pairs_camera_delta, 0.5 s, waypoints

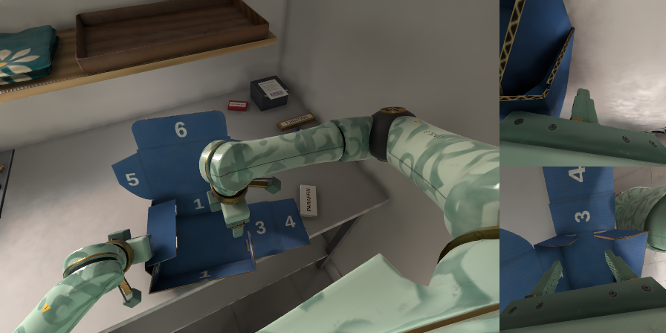R -41 114 571, -2 56 83, 30 79 -53, 81. L -274 188 595, -11 9 99, -97 20 -13, 0. Base. Camera 621, 0 -63 -78

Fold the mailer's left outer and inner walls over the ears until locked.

R: position x=+45 y=+23 z=-33 rotation rx=+6.8 ry=+2.0 rz=+5.9 grip=+5 | L: position x=-3 y=+3 z=+3 rotation rx=+0.6 ry=-1.3 rz=+1.3 | base forward=+0 left=+0 turn_left=+0.0
